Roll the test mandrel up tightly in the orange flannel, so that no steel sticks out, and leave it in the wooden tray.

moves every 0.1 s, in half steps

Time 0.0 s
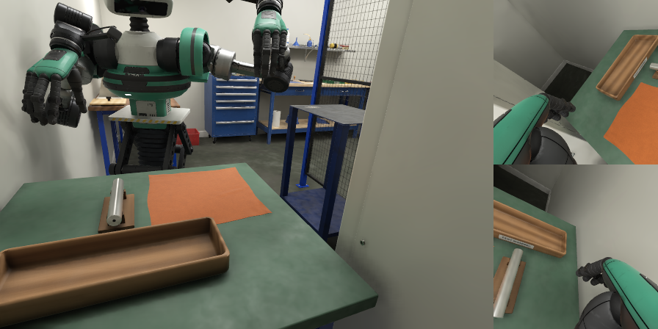C522 R401536397500600499497499400096t515488623i521606624m504606625r487607622l472604602e358549461 L508509419500600500503500600096t515512623i521394624m504394625r487393622l472396602e530516503

hold
B499503504
B496510515
L503500502 B492518528
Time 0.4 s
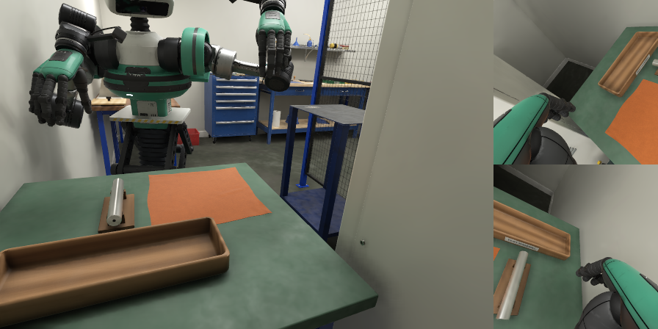C522 R407536397500600499500499400096t515488623i521606624m504606625r487607622l472604602e361549461 L513508423501600501500499600096t515512623i521394624m504394625r487393622l472396602e532516506

B489526541
B486533550
B485536555
B484535555
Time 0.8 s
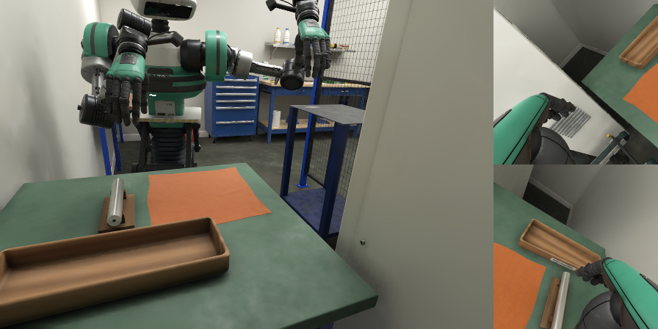C522 R437536405500600499513499401096t515488623i521606624m504606625r487607622l472604602e384549461 L539509444500600500487500599096t515512623i521394624m504394625r487393622l472396602e547516530

B485533552
B488528544
R494498500 B491521533
B495513519
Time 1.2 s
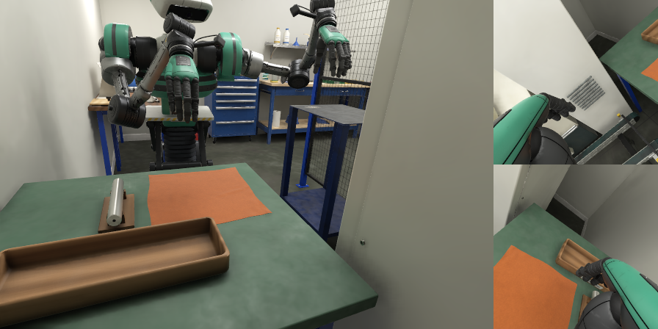C522 R467536417499600499527499404096t515488623i521606624m504606625r487607622l472604602e405549464 L562509470500600500473500596096t515512623i521394624m504394625r487393622l472396602e557516554

hold
hold
hold
hold
